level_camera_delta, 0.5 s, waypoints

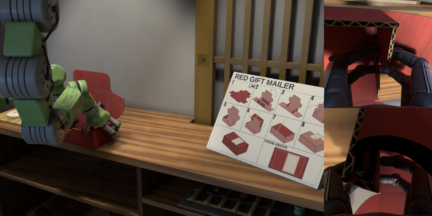R -212 546 1374, 33 81 49, -86 5 50, 6, tips 18 -12 126, 18 10 126, -18 10 125, -18 -13 126. L -408 555 1456, -1 96 27, -88 -13 45, 0, tips 19 9 130, 18 -6 129, -18 -10 130, -18 5 130. Base. Camera 572, 0 31 95, 100 2 0

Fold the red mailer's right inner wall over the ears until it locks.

R500500500500499499494t500508498i500488495m500487495r500516493 L500500500501500501500t500488491i499514492m499518488r500482485 B500500500
